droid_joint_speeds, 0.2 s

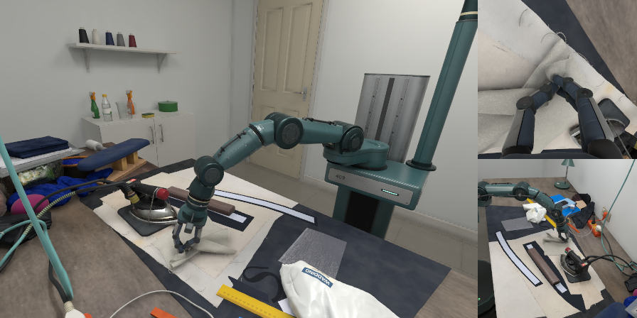R joints 21 3 71 51 1 38 19, 671 -261 23, 32 -13 -94, 67 -67 32, 0, tips 0 -5 123, 10 0 124, -10 3 123. Torso joints 633. Camera 967 199 485, -70 -62 -36, -67 74 3

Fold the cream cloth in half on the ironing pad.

[0.00, 0.00, 0.00, 0.00, 0.00, 0.00, 0.00, 0.81, 0.000, -0.135, 0.025, 0.000, 0.125, 0.015, 0.000, 0.116, 0.015, 0.000]
